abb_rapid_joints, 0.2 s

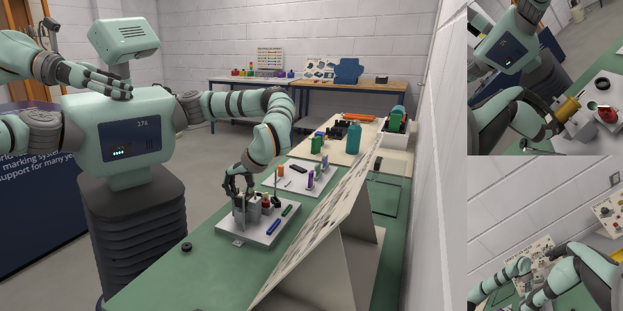R joints 84 82 -21 134 108 -66 143, 400 -76 399, 3 95 -30, 98 -8 -16, 81, tips 13 -10 103, 18 89 104, 3 90 105. L joints 100 54 -83 83 -89 124 31, 469 162 101, -4 8 -100, 93 38 -1, 23, tips 12 -20 104, 16 -56 106, 3 -56 105. Torso joints 185. Base. Camera 1022 -229 469, -78 52 -36, 56 83 -2
T_ROB_R: MoveAbsJ [84.2,82.0,-20.6,133.8,108.0,-65.6,143.5], vmax, fine, tool0;
T_ROB_R: g_MoveTo 80.6;
T_ROB_R: Set_thumb [12.6,-10.3,103.3];
T_ROB_R: Set_index [17.8,89.0,104.3];
T_ROB_R: Set_middle [3.4,89.6,105.3];
T_ROB_L: MoveAbsJ [100.1,54.3,-82.8,83.3,-89.5,123.7,31.0], vmax, fine, tool0;
T_ROB_L: g_MoveTo 23.1;
T_ROB_L: Set_thumb [12.2,-20.4,104.3];
T_ROB_L: Set_index [16.4,-56.1,105.5];
T_ROB_L: Set_middle [2.7,-56.1,105.3];
Set_torso [185.4];
Set_base [0.0,0.0,0.0];

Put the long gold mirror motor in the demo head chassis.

T_ROB_L: MoveAbsJ [99.9,54.3,-82.8,83.4,-89.6,123.4,31.1], vmax, fine, tool0;
T_ROB_L: g_MoveTo 8.1;
T_ROB_L: Set_thumb [15.3,-46.5,95.2];
T_ROB_L: Set_index [16.6,-37.8,99.3];
T_ROB_L: Set_middle [3.3,-46.9,102.0];
